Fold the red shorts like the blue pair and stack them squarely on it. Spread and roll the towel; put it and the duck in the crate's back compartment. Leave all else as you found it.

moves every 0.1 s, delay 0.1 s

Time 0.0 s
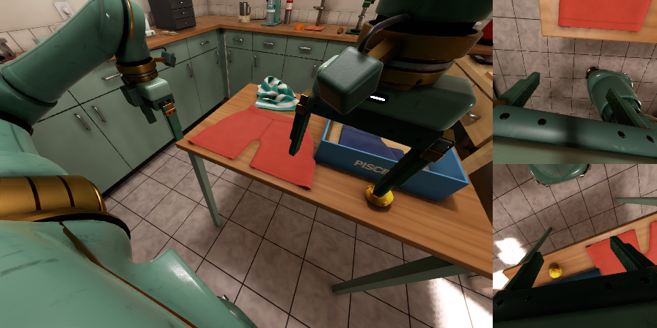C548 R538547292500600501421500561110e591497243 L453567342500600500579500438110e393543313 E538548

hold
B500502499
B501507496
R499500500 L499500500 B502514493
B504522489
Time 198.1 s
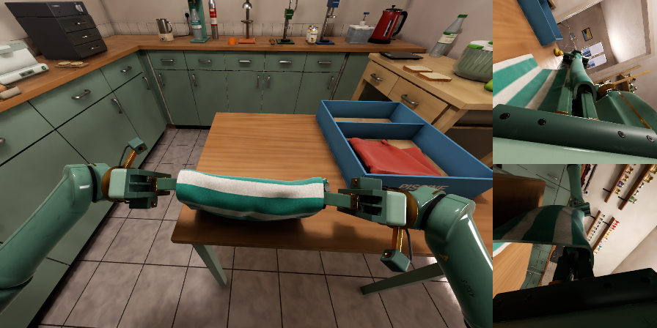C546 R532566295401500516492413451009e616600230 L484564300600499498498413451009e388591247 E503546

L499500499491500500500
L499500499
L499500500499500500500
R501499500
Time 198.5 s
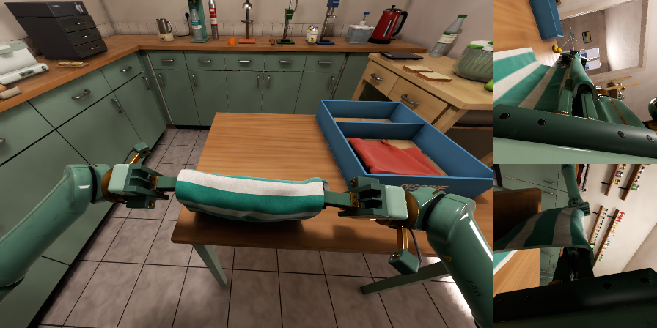C546 R532566295401500516493410457009e617599230 L484564300600499499499409458009e387589247 E503546

Re497502500
hold
R501500499499500500500
R501500499492500501500 L500500499493500500500
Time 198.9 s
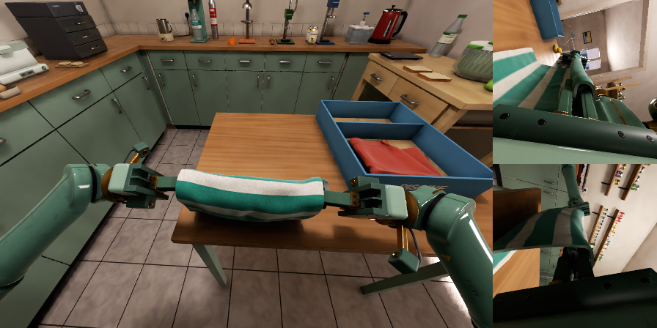C546 R532566295401500516493410458009e616600230 L484564301600499499499409458009e387589247 E503546

R501500500479499504500 L500499499479501500500
R500500500469499505500 L500499499468501501500
R500500500465500506500 L500499499464501501500
R501499499464500506500 L500500499463501501500
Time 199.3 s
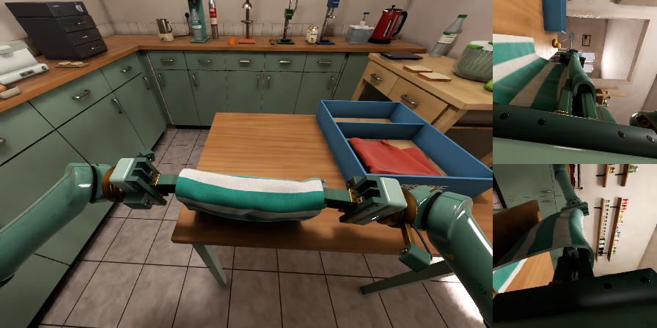C546 R532566296401500516499400494009e622595231 L484564300600499499499400495009e383584248 E503546

R501499498464500506500 L499500499463501500500e493489502
R500500499465500506500 L499500500464501501500e499498500
R500500500465500506500 L499499500464501501500e501501500
R501500500464500506500 L500499499464501501500e500500500
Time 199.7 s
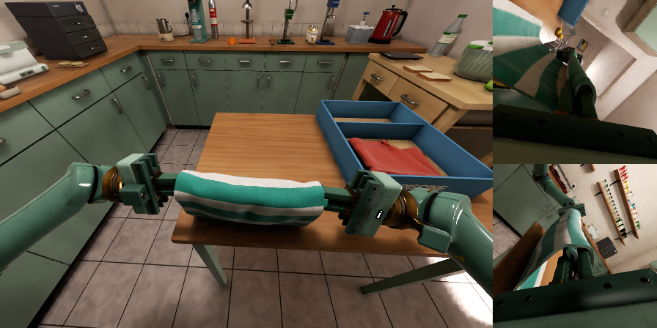C546 R532566296401500516507411544009e628587232 L484564301600499498500411546009e382581249 E503546

R501500499464499506500 L500500499464500501500e499499499
R500499499464499506500 L500499500464500501500e499498500
R500499499464500505500 L499499500464501500500e499499500
R500499499465500505500 L499500500464501500500e499499500
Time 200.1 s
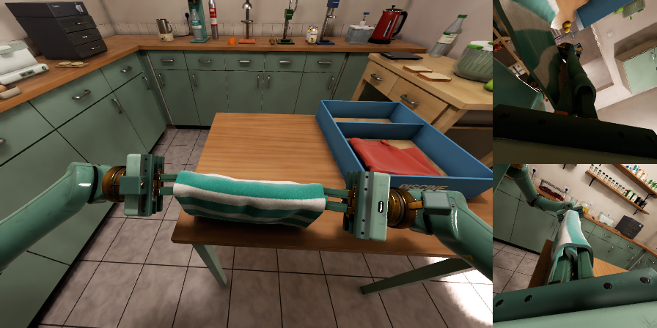C546 R532566296401500516513446583009e633579234 L484564301600499498501446584009e382581249 E503546

R500500499465500506500 L499500499464501501500e500502499
R501500500464500506500e504491502 L500499499464500501500e500501499
R501499500465500506500e502496501 L500499500464500501500e500500499
R501498506469500505500e499500505 L500498506468501501500
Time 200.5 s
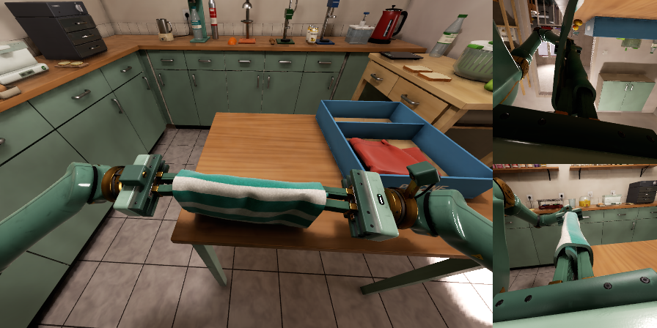C546 R532566295401500516516494599009e636575234 L484564300600499499501495600009e382581249 E503546

R501497520478500502500e496502516 L501497520477500502500
R502495531485500500500e494501525 L501496531485499503500
R502494534488501499500e494498527 L501496534488499503500
R502495532488502499500 L501496532489499503500
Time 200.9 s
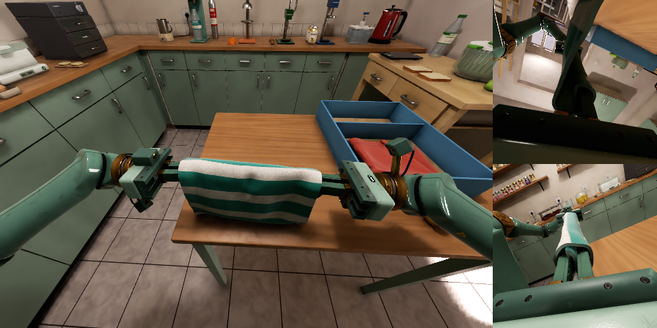C546 R532564306401503516516520597009e633576244 L485563311600502499501521598009e384579258 E503546

R502496530489502499500 L501496530489499503500e510497524
R502497528489502499500 L502497528488499503500
R502497526488502499500 L502498526488498503500
R502497522488502499500 L501498522489498503500
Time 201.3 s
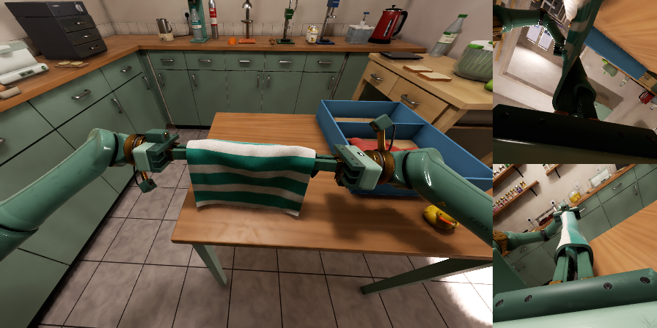C546 R533563318402507517519536591009e631573253 L485562323600506500498537593009e388577267 E503546

R501498519489502499500e498489515 L501498519489498503500
R501498517489502499500 L501499517488498503500
R501498514488502499500 L501499513488498503500
R501499510488502499500 L501499510488498503500
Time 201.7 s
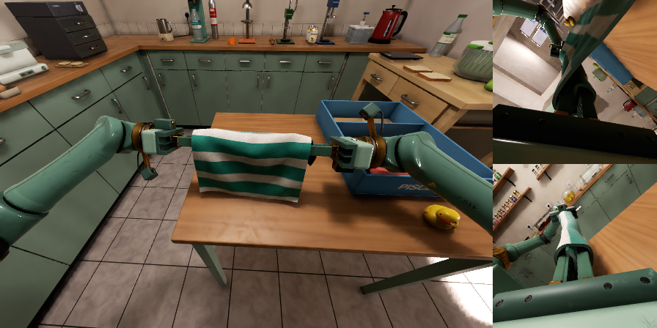C546 R533562326402511518521551584009e630570259 L485561331600510501494551586009e390574273 E503546

R501500506488503500500 L500499506489498503500
R500500503490502500500 L500499503491499503500
L500500501495499502500
hold
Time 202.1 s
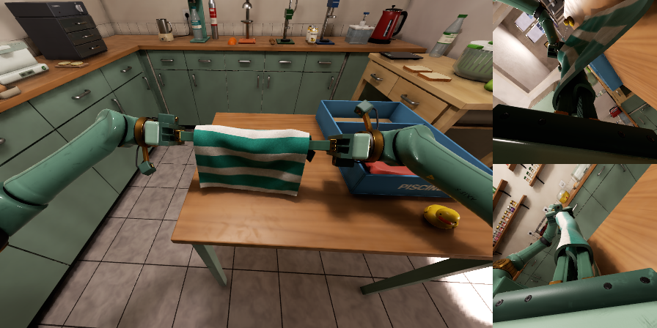C546 R533562328403514519523561576009e630567260 L486561333599513502490561579009e390571275 E503546

L499499499499500500500
L499499499
R500499499499501500500
hold
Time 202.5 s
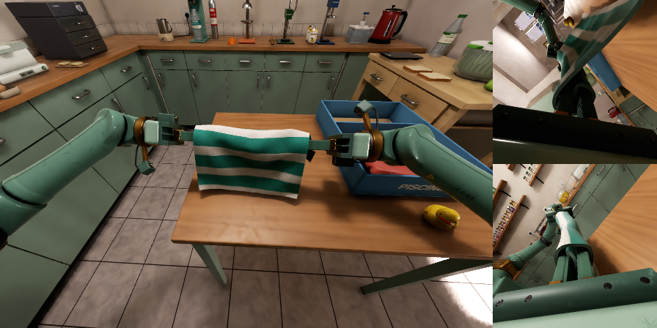C546 R533562328403514519524561576009e630567260 L485561333599513502491561578009e390571275 E503546

hold
hold
hold
hold
